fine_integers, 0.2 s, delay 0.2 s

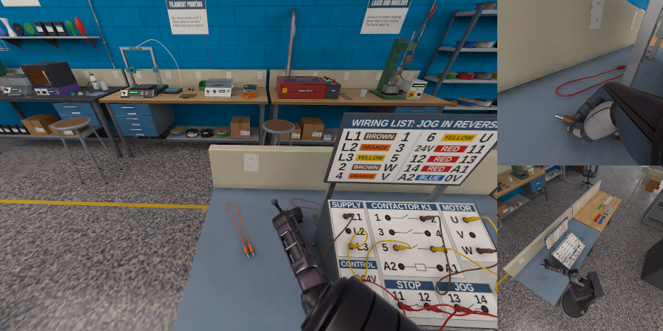R 397 -577 11, 54 -28 -79, -39 -92 6, 1, tips 16 29 105, 14 48 106, 6 37 55, -8 34 50, -18 33 45. Base. Head -43 35. Camera 113 -62 670, 60 -56 -57, -69 -73 0
39688,-57669,1090,27589,-5389,9182,111,1596,2855,10455,1360,4761,10583,563,3691,5545,-812,3350,5039,-1757,3281,4544,0,0,0,-7548,6121

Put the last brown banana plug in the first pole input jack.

38697,-56383,7378,28360,-2677,9356,0,1575,4943,9568,1729,2653,9579,565,3794,5261,-807,3444,4763,-1760,3384,4383,-2,1,3,-7520,6130
